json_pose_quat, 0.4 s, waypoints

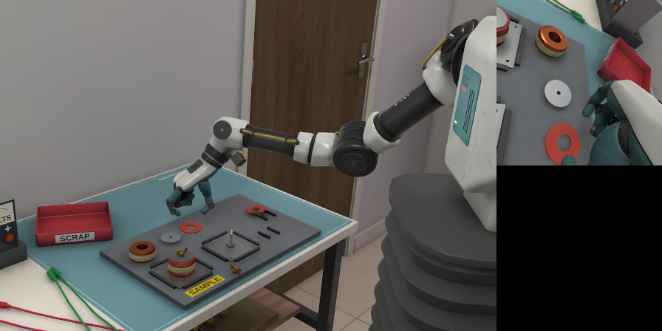R 550 -405 56, 0 0 -100, 90 43 0, 33, tips 16 13 115, 16 79 111, 6 44 73, -10 40 65, -21 39 59. Base. Camera 370 887 719, 3 -93 -38, -100 -6 5
{"arm": {"position": [0.550, -0.405, 0.056], "rotation": [0.001, -0.533, -0.846, -0.001], "gripper": 0.033, "thumb": [0.016, 0.013, 0.115], "index": [0.016, 0.079, 0.111], "middle": [0.006, 0.044, 0.073], "ring": [-0.010, 0.040, 0.065], "little": [-0.021, 0.039, 0.059]}, "base": [0.000, 0.000, 0.000]}

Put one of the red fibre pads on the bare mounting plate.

{"arm": {"position": [0.551, -0.404, 0.052], "rotation": [0.002, -0.536, -0.844, -0.001], "gripper": 0.032, "thumb": [0.016, 0.014, 0.109], "index": [0.016, 0.079, 0.109], "middle": [0.006, 0.043, 0.075], "ring": [-0.010, 0.041, 0.066], "little": [-0.021, 0.039, 0.060]}}
